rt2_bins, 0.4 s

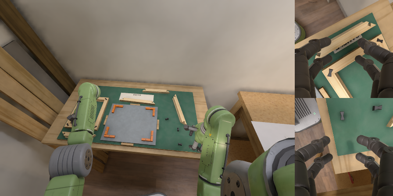R 344 -295 107, 11 5 -99, 93 -37 8, 46, tips 18 -31 147, 18 31 146, -18 31 146, -18 -30 146. L 529 293 94, -18 45 -87, 71 67 20, 45, tips 18 31 147, 18 -30 147, -18 -30 147, -18 30 147. Base. Head -10 49. Camera 110 -13 767, 64 -11 -76, -17 -99 0

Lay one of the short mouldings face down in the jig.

0 128 128 128 128 128 128 162 128 128 128 128 128 128 128 128 128 128 128 128 128 145 124 141 159 43 163 128 128 128 128 128 128 128 128 128 128 128 128 128 128 128 128 128
